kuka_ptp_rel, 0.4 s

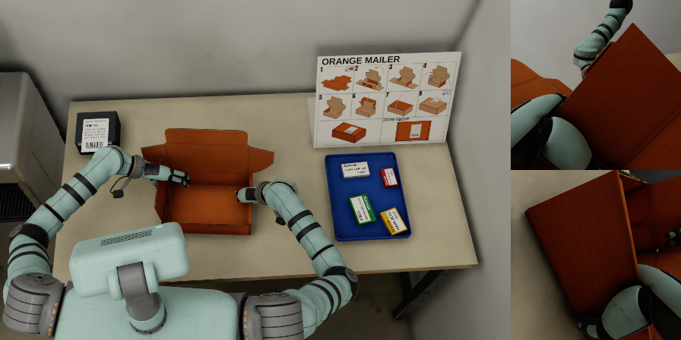R joints 30 38 -36 89 80 -59 -58, 505 -161 19, 48 -5 -88, -3 100 -7, 9, tips 12 27 104, 17 49 105, 4 49 105. L joints 40 32 -37 81 116 -67 -47, 482 51 98, 4 -39 -92, -5 92 -39, 64, tips 13 -2 104, 18 -78 106, 3 -78 106. Torso joints 286. Base. Camera -238 -185 1572, 47 1 -88, 6 -100 3

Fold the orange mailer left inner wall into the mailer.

R: PTP_REL {A1 0.47, A2 0.35, A3 -0.21, A4 0.80, A5 -0.31, A6 -1.18, A7 2.35}
R: GRIP(0.0)
L: PTP_REL {A1 1.00, A2 1.93, A3 -0.69, A4 3.72, A5 -2.45, A6 0.75, A7 3.95}
L: GRIP(46.5)
L: SET_thumb({thumb_x -0.1, thumb_y -1.0, thumb_z 0.1})
